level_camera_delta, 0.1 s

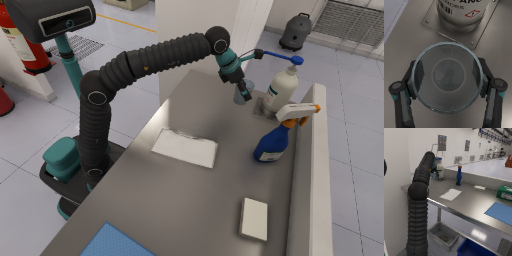R 240 454 590, 61 79 6, 10 0 -100, 66. Camera 1410, 7 76 65, 100 -9 0

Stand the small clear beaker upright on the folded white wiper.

R488493488500502500496
